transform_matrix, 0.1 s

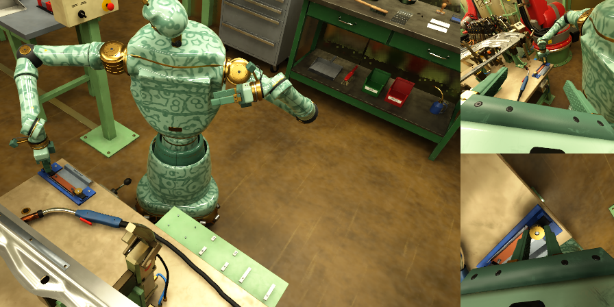R 387 -477 726, 0 -1 -100, -90 -44 0, 27. L 363 167 1129, 10 -95 -29, -91 3 -41, 110. Base. Camera 1319 173 1824, -71 5 -70, -4 99 11
right matrix: 0.442 -0.897 0.004 0.387 -0.897 -0.442 -0.007 -0.477 0.008 -0.001 -1.000 0.726; gripper: 0.027
left matrix: -0.397 -0.913 0.098 0.363 -0.305 0.030 -0.952 0.167 0.866 -0.408 -0.290 1.129; gripper: 0.110
base: 0.000 0.000 0.000

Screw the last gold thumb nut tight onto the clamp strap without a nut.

right matrix: -0.005 -1.000 0.011 0.388 -1.000 0.005 -0.014 -0.478 0.014 -0.011 -1.000 0.725; gripper: 0.000
left matrix: -0.397 -0.913 0.098 0.363 -0.305 0.030 -0.952 0.166 0.866 -0.407 -0.291 1.129
